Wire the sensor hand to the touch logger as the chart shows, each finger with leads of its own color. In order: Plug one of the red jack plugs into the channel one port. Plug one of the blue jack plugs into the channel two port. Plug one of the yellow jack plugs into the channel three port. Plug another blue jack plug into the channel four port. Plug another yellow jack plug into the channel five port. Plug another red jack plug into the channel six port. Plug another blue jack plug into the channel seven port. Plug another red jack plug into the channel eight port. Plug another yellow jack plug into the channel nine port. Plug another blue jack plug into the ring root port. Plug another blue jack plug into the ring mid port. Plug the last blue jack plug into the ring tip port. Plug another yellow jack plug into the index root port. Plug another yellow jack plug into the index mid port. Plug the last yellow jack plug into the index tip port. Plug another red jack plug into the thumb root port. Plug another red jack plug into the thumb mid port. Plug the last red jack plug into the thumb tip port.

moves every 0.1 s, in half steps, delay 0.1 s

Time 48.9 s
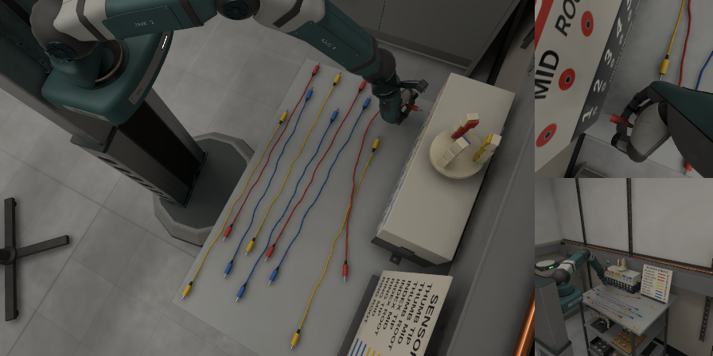C571 R570727367571558539466578447001t518535606i520557607m506545562e476615365

R506502498
R510504497
R512502496
R511500495
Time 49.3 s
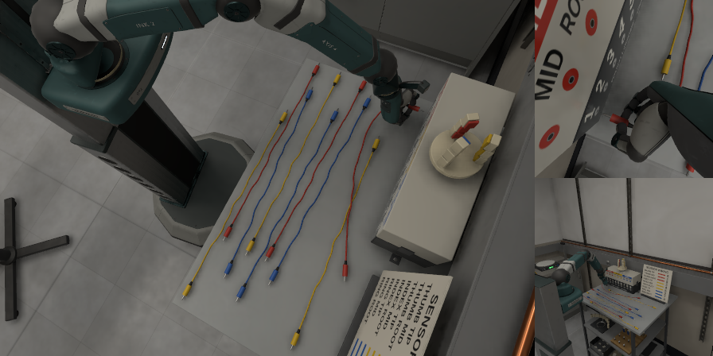C571 R571728366571558539466578447001t518535606i520557607m506545563e476617364

R510500493500500500500
R508500494
R506498495503508490500
R502498496505514484500
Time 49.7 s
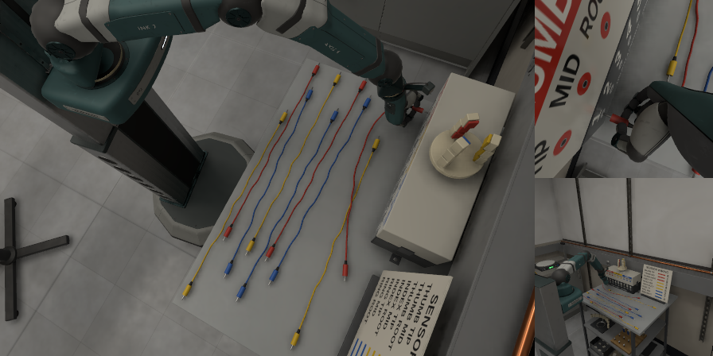C571 R573728365571558539466578447001t518535606i520557607m506545563e476618364

R502496496505510489500t502509495
Rt503511494i501490495
Rt503513492i502488493
Rt503515491i502487492
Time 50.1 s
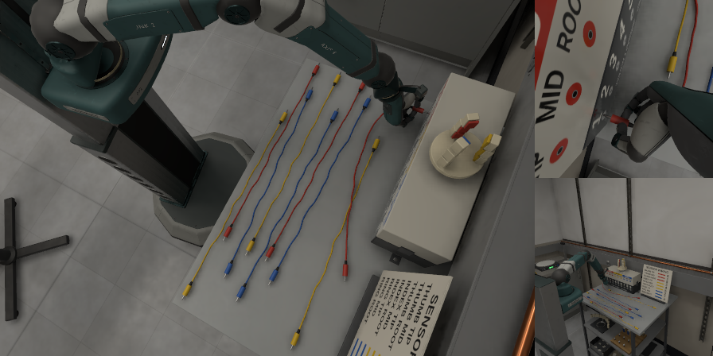C571 R573727365578552536468581452001t517535606i519557607m506545563e476617364

Rt503517490i503485491
R500502500t504519489i504484490
R495500504t503519489
R492500506t503520488i504482489
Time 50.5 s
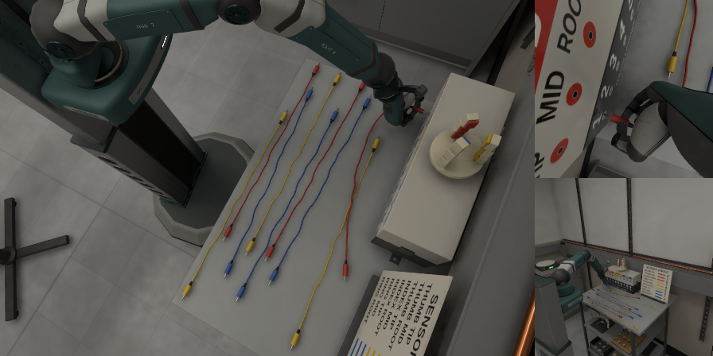C571 R573727365578552536468582452001t518536605i519557607m506545563e476617364

Rt502517490i504483490
R497500502t502513493i503487493m500500499
Rt501509495i502491495m500500498
Ri502491496m500500499
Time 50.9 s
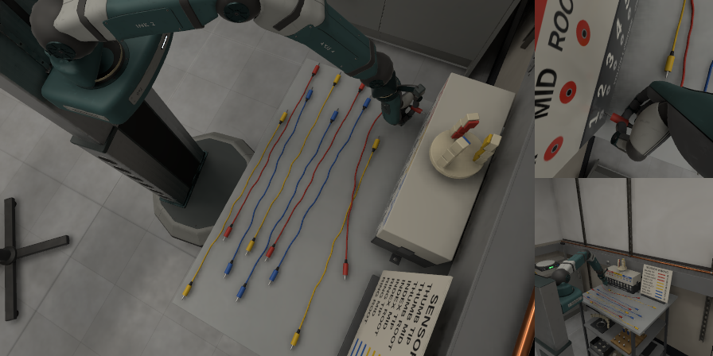C571 R572727365578552536468582452000t519536606i518557608m506545562e476616364

hold
R498500501498496501500m500500501
R500502503496490501500
R500504503494486502500
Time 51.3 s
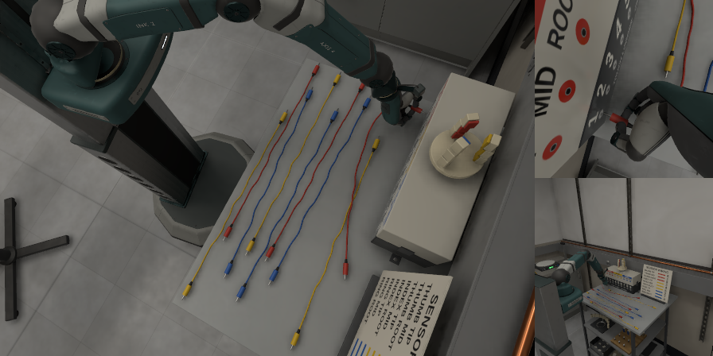C571 R572727366577552537469581450000t519536606i519558608m506545562e476616364

R500506503494484502500
R500504503494488502500
R503502500
R503500498
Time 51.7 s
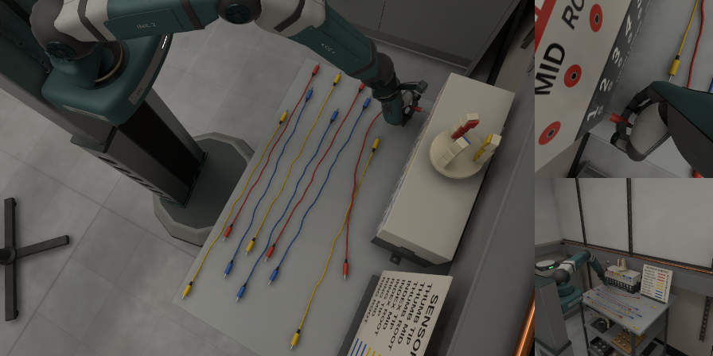C571 R572728366572555542473578444000t519536606i519558608m506545562e476617364

R505500496
R505500496
R506500495
R506498495500500497500
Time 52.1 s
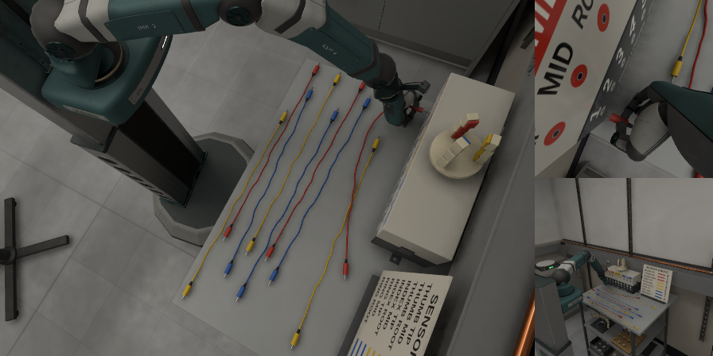C571 R573729366572555542473578444000t519536606i519558608m506545562e476618364

R505498496503504493500t500509496i501490495
R504496495503508490500
R502494496505510489500
R502494496504508492500i502490494
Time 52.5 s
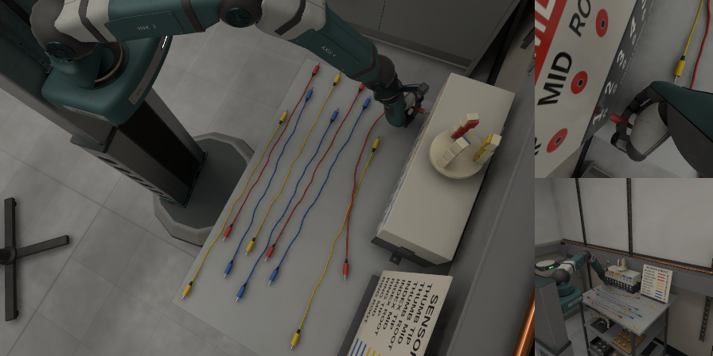C571 R574728365577551539475580446000t519536606i518558608m506545562e476617364

R500496497502504496500t501512494i503487492
Rt501514492i503485490
R502500499t502516491i504484489
Rt502518489i504482487
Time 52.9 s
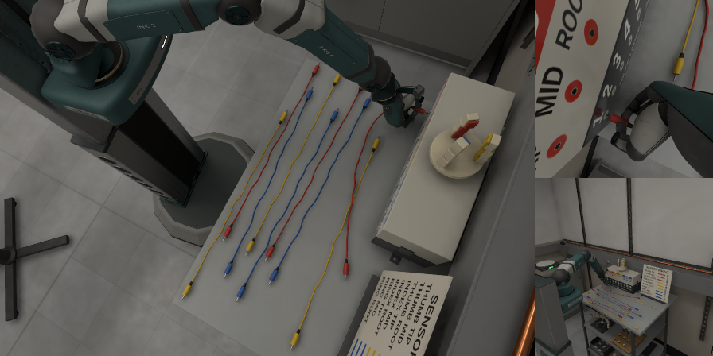C571 R574728364579548538475582448000t519536606i518558608m506545562e476617364

R502498499t502519488i505480486
hold
R506498495
R510498493
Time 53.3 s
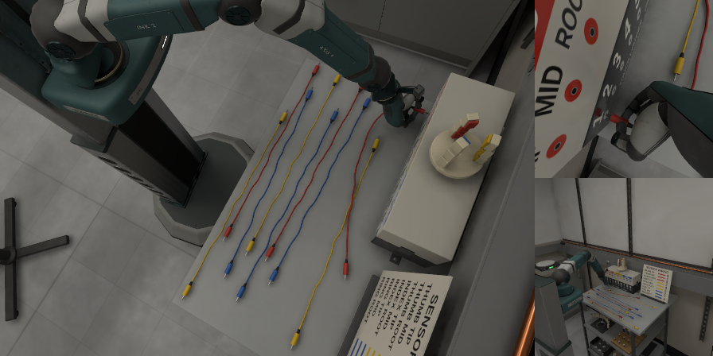C571 R574728364579548538475582448000t519536606i518558608m506545562e476617364

R514496492
R515496494
R515494494
R518494494500500497500
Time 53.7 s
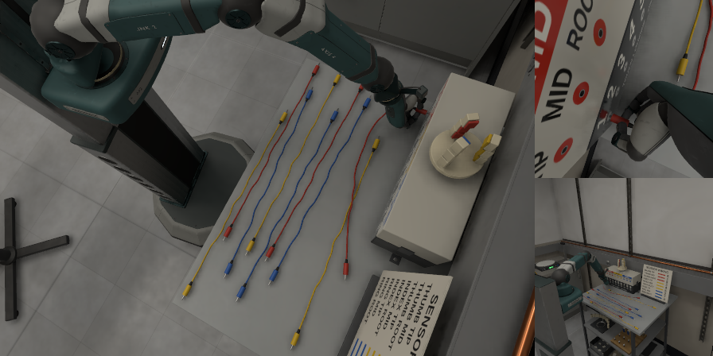C571 R576728364579549538475582448000t518536606i518558608m506545562e476619363

hold
R516496495
hold
R509496499
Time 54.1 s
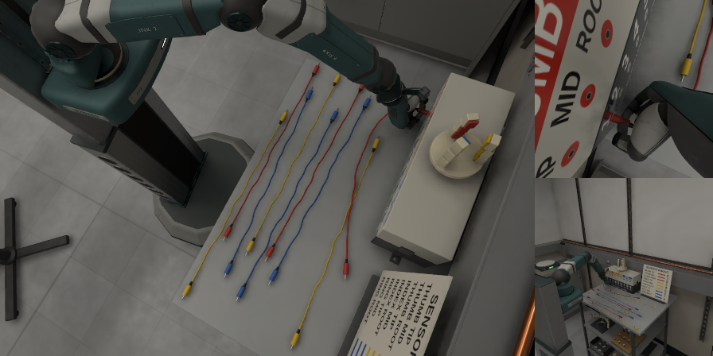C571 R577728363579548537475582448000t517537605i518558609m506545562e476620363

hold
hold
R506498501
R501498502
R500498503500498500500
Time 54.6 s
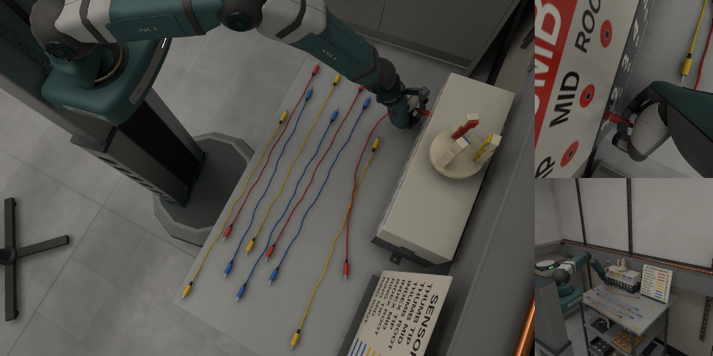C571 R577728363580548537475582448000t518537605i518558609m506545562e476620363

R498498504t502514492i503484489
Rt500505498i501494497
R497498502t499499500i499501500
R498498501t499496501i499503500
